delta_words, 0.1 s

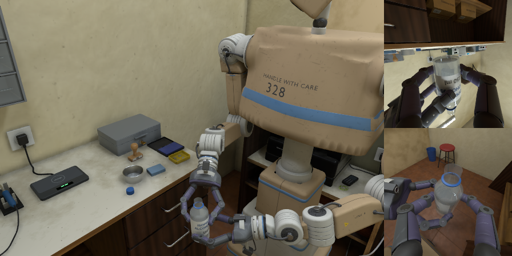R 19 550 564, -17 49 -85, -98 -2 19, 42, tips 0 -31 145, 0 28 146. L 17 587 561, -95 23 18, -20 -5 -98, 38, tips 0 26 145, 0 -28 145. Camera 1431, 0 44 90, 100 0 0

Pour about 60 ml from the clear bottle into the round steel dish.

R right 0 close 15t500528490i500460482 L near 1 tipaway 0 close 15t500472488i500544475
